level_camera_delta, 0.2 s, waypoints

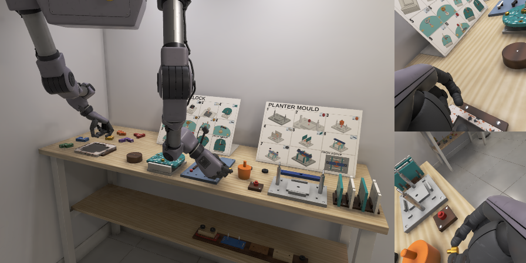R 130 454 1010, 66 53 54, 40 36 -84, 2, tips 15 34 124, 21 57 126, 5 44 67, -12 41 59, -27 39 54. L -461 435 1319, 6 98 -19, -87 -4 -50, 14, tips 15 -26 108, 23 -66 109, 5 -44 74, -11 -40 66, -27 -38 59. Base. Camera 511, 1 28 96, 100 -2 0

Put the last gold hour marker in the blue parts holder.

R488484504531515494498t502507498i500494498m500500500r500501499l500499499 L500500500499500499501t500500500i500500500m500500500r500499499l500501499 B500500500
